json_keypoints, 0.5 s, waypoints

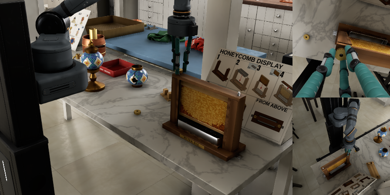R 493 -181 990, 0 0 -100, 83 -56 0, 28. Base. Camera -420 -992 1424, 61 67 -42, 74 -67 1
{"arm": {"points": [493.4, -180.9, 1110.5, 473.7, -168.0, 990.4, 513.2, -194.6, 990.5]}, "base": [0.0, 0.0, 0.000]}

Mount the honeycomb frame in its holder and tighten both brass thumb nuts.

{"arm": {"points": [493.3, -181.1, 1110.5, 494.5, -162.4, 990.5, 492.4, -200.2, 990.5]}, "base": [0.0, 0.2, 0.000]}
